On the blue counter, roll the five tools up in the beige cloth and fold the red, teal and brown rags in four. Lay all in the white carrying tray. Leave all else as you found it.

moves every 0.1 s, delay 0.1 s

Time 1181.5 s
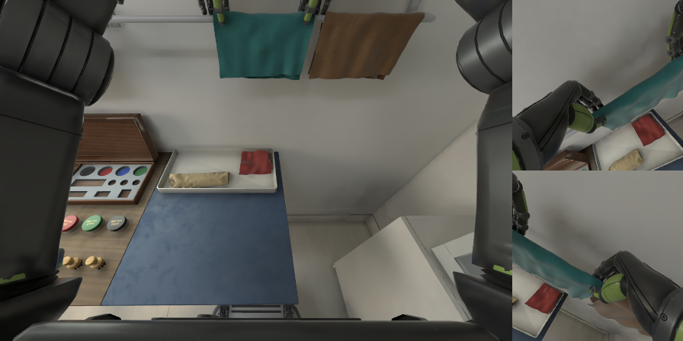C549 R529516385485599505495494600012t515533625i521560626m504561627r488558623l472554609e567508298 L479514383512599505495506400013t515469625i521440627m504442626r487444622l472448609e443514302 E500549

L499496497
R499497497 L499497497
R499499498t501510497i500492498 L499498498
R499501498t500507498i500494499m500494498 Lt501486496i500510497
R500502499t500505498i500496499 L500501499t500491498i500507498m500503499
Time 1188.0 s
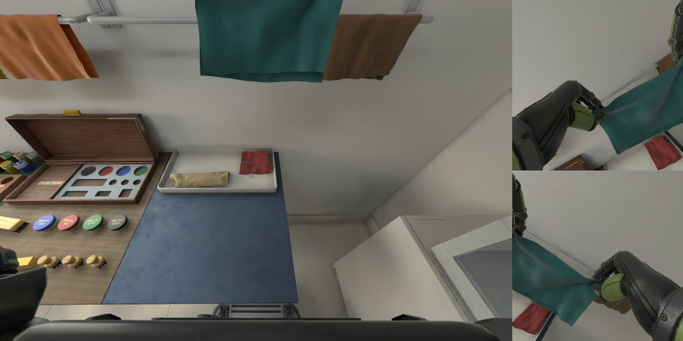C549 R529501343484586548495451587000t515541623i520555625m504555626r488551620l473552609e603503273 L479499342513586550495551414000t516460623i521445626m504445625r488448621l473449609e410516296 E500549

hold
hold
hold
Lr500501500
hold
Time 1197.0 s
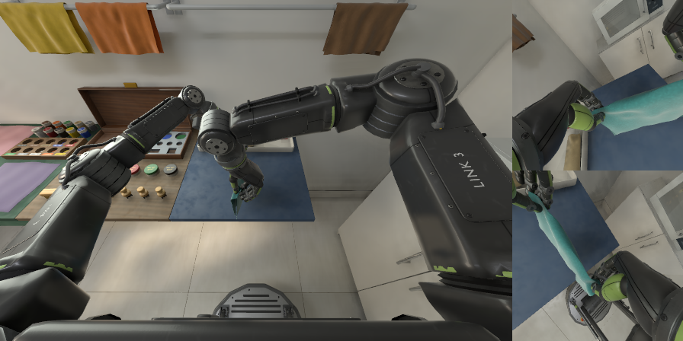C549 R487603319465593487587537533000t515541623i520555625m504554626r488551620l473552609e553531310 L487601368519598494403518484000t517460623i521445626m504445625r488452621l473449609e417569306 E500549

L501499499
Lr500499500
hold
hold
R502499500 L502499499r500501500
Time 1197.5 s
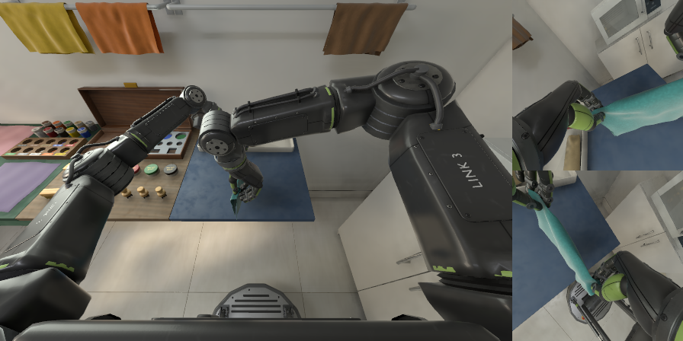C549 R487603319465593487587538532000t515541623i520555625m504554626r488551620l473552609e554531310 L487602368519598494403518484000t517460623i521445626m504445625r488452621l473449609e418569306 E500549

R503499500
L502498499
R501499499 L501498499r500499500
hold
hold
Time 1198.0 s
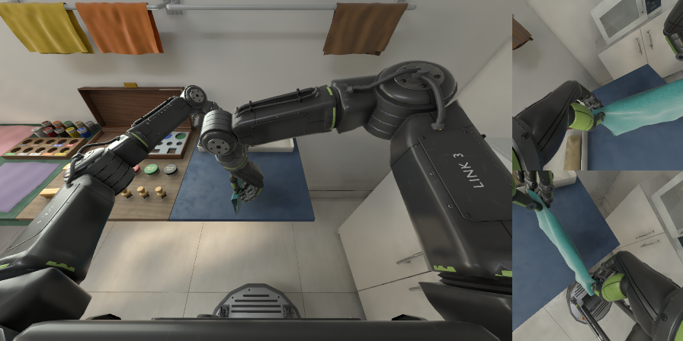C549 R487603320465593487587538532000t515541623i520555625m504554626r488551620l473552609e554531310 L487602369519598494403518484000t517460623i521445626m504445625r488452621l473449609e418569306 E500549

Lr500501500
hold
hold
Lr500499500
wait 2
Lr500501500
hold
L501499499
R504506499500501500500 L504506498r500499500
R507515499 L507515498499501500500
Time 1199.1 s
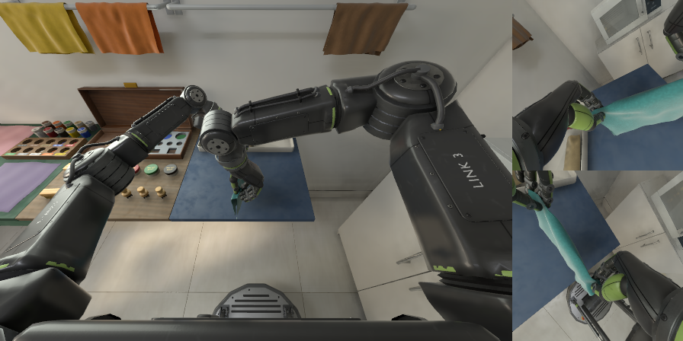C549 R487603320465593487587538532000t515541623i520555625m504554626r488551620l473552609e554531310 L487602369519598494403518484000t517460623i521445626m504445625r488453621l473449609e418569306 E500549

R510521499500501501500 L510521499499501499500
R512523499499501502500e510511502 L512523499499500498500r500501500
R514521499 L513520498
R515516498500501501500 L514517498500500499500e511506501
R517514498500501502500 L516514498500500498500r500499500
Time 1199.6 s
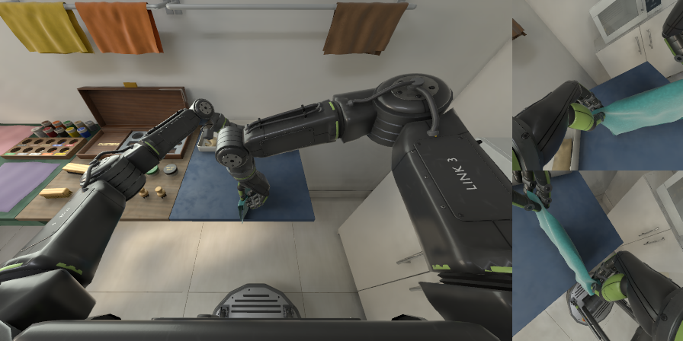C549 R492614320463592487587539530000t515541623i520555625m504554626r488551620l473552609e558536311 L492612368521598492403519484000t517460623i521445626m504445625r488452621l473449609e422574306 E500549

R519513499500501502500 L517513498499500498500
R520513499 L519513498
R520513499499501501500 L519512498500500499500r500501500
R521514499499501502500 L519514498
R520515499 L519515498
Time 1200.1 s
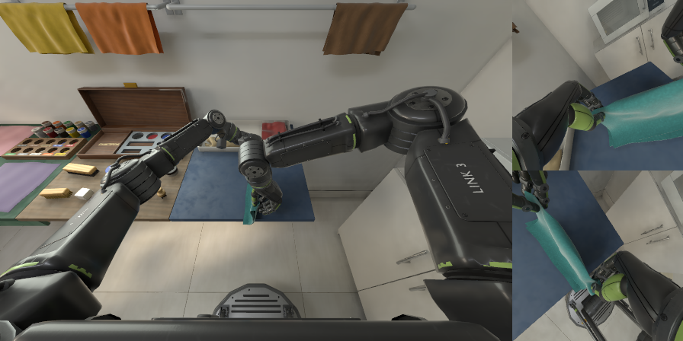C549 R502622319460591487586542528000t515541623i520554625m504554626r488551620l473552609e568541311 L502620368524597491404522484000t517460623i521445626m504445625r488452621l473449609e430578307 E500549

R521517499500501502500i500493498 L520516498r500499500
R521517499499501503500 L520516498
R521516499 L520516498
R519515499500501502500l500499500 L519515498r500501500
R517514499500501502500e517507494 L517513498
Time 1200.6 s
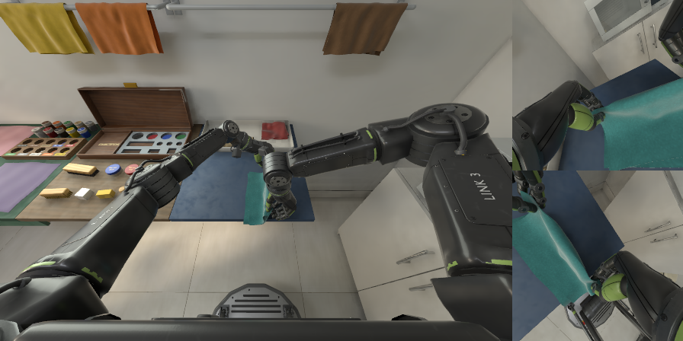C549 R513631319456589486585546527000t515540623i521554625m504554625r488551620l473552609e579546308 L512630368524597491404522484000t517460623i521445626m504445625r488452621l473449609e440581307 E500549

R517513499i499493497e514505495 L515512498501500500500e522501500
R516511499500501501500e514505494 L515512498r500499500e524496500
R515510499500501501500e513505494 L515509498501500501500e525493500
R514510499499500501500e512506494 L513511498501500501500e525495499
R513508499499500501500e511505495 L512508498e525495498
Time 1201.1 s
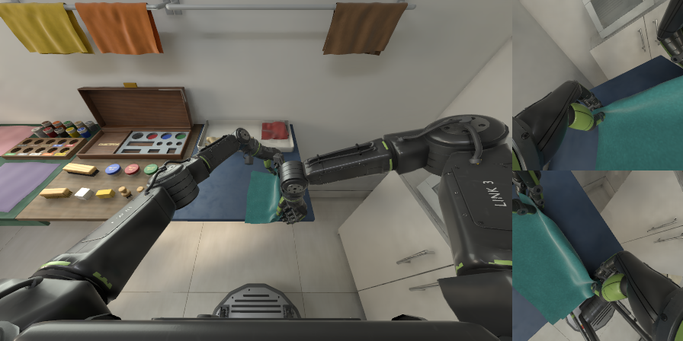C549 R522639319454587486584548525000t515540623i520554625m504554625r488551620l473551609e588549305 L521637368523597492404522484000t517460623i521445626m504445625r488452621l473449609e452581307 E500549

R510507499500501501500 L510507498501500501500r500501499e525495496
R507505499 L507504498
R504502499 L503501498
L500500497
hold
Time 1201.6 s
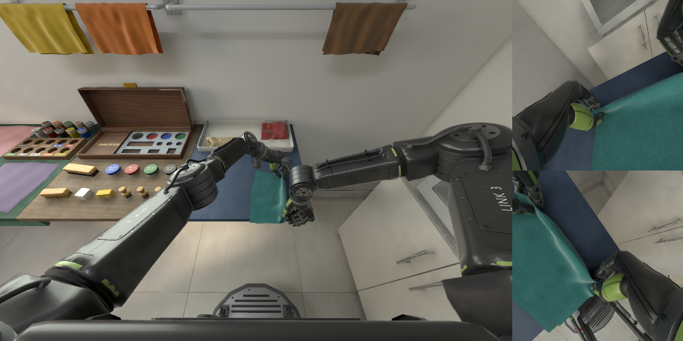C549 R527642319452587486583550524000t515540623i520554625m504554625r488551620l473551609e592551303 L526641369522597493403521484000t517460623i521445626m504445625r488453620l473449609e464579305 E500549

hold
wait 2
R499499499
R498499499
R497499499
hold
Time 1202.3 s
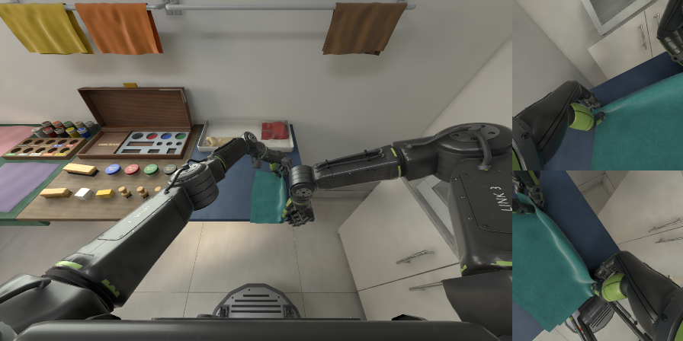C549 R526642319452587486583550524000t515541623i520554625m504554625r488551620l473551609e592551303 L526641368522597493403521484000t517460623i521445626m504445625r488453620l473449609e464579305 E500549

hold
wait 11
Rr500501500 L500499498501499500500r500499501
R498498499t501506498i500496499m500499499r500503501l499503500 L501499498503499500500t499493498i500506498m500500499r500496501l500497500
R496497498t501498500i500502500m500503499r499507501l498508500 L502498498504498500500t499501500i500499499m500497500r500491501l500494500
R496496498t500492501i501507500m500507500r500509501l499512500 L502498498504498499500t498507501i500494500m500494501r500489500l500491500
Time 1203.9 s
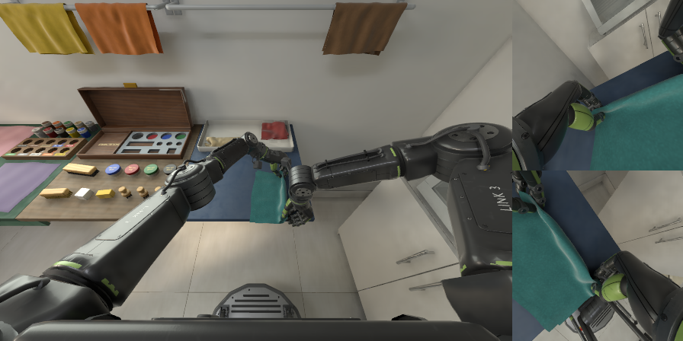C549 R526642319452587486583550524000t515540623i520554625m504554625r488552621l473551609e591551303 L527641369522597495403521484000t517460624i521445626m504445625r488451621l473448609e460580306 E500549

R497497498t500489501i500509500m500509500r500509500l500509500 L502498498503498499500t498511501i500491500m500492501l500489500
R497497498t500491501r500507500l501507500 L503497498503498500500t499510501i500493500m500495501r500492500l500493500
R497497498t500494500i500505500m500505500r500506500l501506500 L503497498503498500500t499513500i500494500m500494500r500492500l500492500
R498497499t500496500i500503500m500504500r500505500l500506500 L502497498503498499500t499511500r500493500l500494500
R502496499r500503500 L501495499t500511500i500495500m500495500r500494500l500494500
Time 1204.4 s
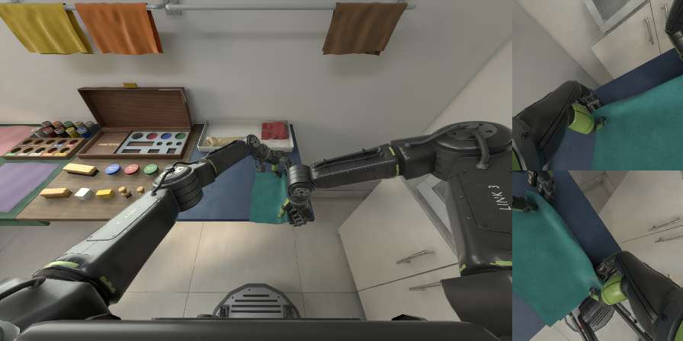C549 R525641319452587486583550524020t515530624i521564625m504564625r488564621l473565609e591551304 L529641369522598501404522482020t515470624i521436626m504436626r488437621l473435609e453582306 E500549

R506495499t500498500i500502500m500502500r500502500l500503500 L500492500501498498500t500509500i500495500m500495500r500495500l500495500
R510493499 L500489500501497497500m500497500
R511492499t500498500i500503500m500502500r500502500l500502500 L499487499500497497500t500499500m500498500r500497500l500497500
R509490498501498499500i500502500 L496485498500496497500t501496500
R507487498502495496500t500497500i500503500m500503500r500503500l500502500 L493482498500495497500i500499500m500499500
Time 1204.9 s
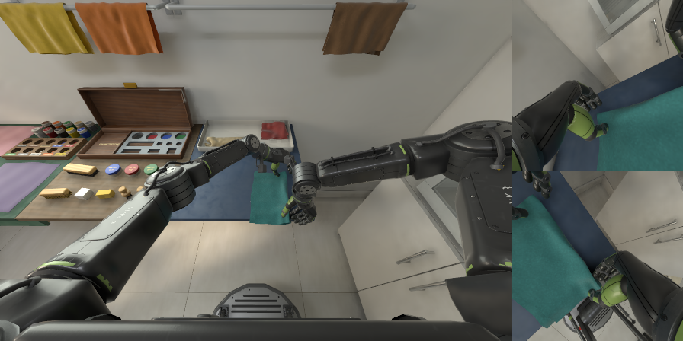C549 R529638319452587486583550524026t515526624i521567625m504568625r488568621l473570609e595549301 L530637369525597504406525478038t514482624i521430626m504430626r488429621l473427609e448582306 E500549

R505484499503491493500m500502500l500502500 L489480496499493496500m500499500
R503482499503488492500t500497500i500502500m500502500r500503500l500503500 L487478494499492495500i500499500m500499500r500499500l500499500e468490502
R503481499504487491500 L486478493499491496500e468487501
R503482499505487490500t501498500i500502500m500502500r500502500l500502500 L487479493498491496500e472487500
R503485499504488491500e490484503 L489482493498493496500
